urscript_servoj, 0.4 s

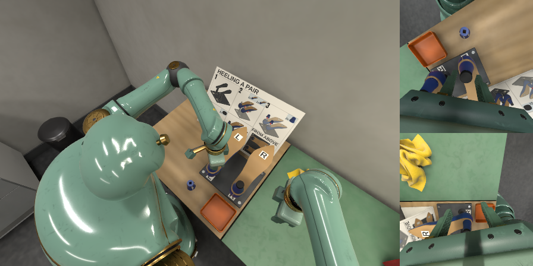R joints 150 53 -122 115 149 -103 148, 449 -260 1028, 1 0 -100, -88 -47 -1, 66. L joints 113 12 -85 113 138 -112 -66, 379 -12 971, 1 -1 -100, 40 91 0, 41. Torso joints 228. Base. Camera 200 -222 1622, 27 45 -85, 85 -53 -1
servoj([2.6108, 0.9249, -2.1325, 2.0126, 2.5929, -1.8010, 2.5745]) # right
rq_move(102) # right
servoj([1.9760, 0.2045, -1.4915, 1.9668, 2.4060, -1.9592, -1.1441]) # left
rq_move(160) # left
set_torso([0.228])
set_base([0.000, 0.000, 0.0000])

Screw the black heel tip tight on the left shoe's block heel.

servoj([2.1479, 0.1990, -1.6529, 1.9634, 2.4021, -1.7199, -0.3951]) # left
set_base([0.000, 0.000, 0.0002])
